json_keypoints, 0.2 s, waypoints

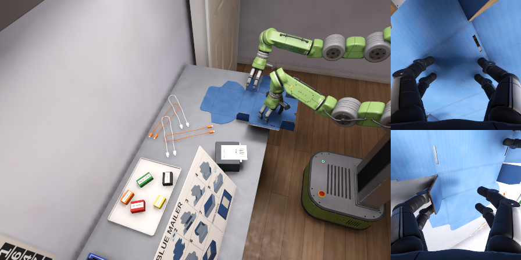R 699 -105 72, 17 44 -88, 1 90 44, 80, tips 19 -48 147, 18 48 146, -18 48 147, -18 -48 146. L 568 53 18, 1 -1 -100, 57 82 0, 80, tips 19 48 147, 18 -48 147, -18 -48 147, -18 47 147. Base. Camera 579 966 1036, 27 -55 -79, -94 -32 -9
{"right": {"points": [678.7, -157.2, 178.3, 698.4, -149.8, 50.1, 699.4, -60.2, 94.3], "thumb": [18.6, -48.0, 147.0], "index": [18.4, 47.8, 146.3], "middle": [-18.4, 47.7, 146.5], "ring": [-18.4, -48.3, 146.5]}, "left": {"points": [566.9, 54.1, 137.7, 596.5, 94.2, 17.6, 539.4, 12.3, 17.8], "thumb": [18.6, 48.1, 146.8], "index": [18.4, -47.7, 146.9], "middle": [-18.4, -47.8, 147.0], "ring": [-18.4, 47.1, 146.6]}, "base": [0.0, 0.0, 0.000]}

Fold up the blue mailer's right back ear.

{"right": {"points": [675.8, -92.4, 172.4, 698.9, -85.0, 44.9, 700.0, 3.5, 88.4], "thumb": [18.5, -47.2, 146.3], "index": [18.4, 47.9, 146.2], "middle": [-18.4, 47.9, 146.9], "ring": [-18.4, -46.7, 146.5]}, "left": {"points": [564.8, 54.0, 131.6, 590.5, 89.2, 12.1, 542.6, 19.8, 11.2], "index": [18.4, -42.7, 147.5], "middle": [-18.4, -48.3, 146.4], "ring": [-18.4, 45.4, 147.5]}, "base": [-0.4, 0.1, 0.000]}
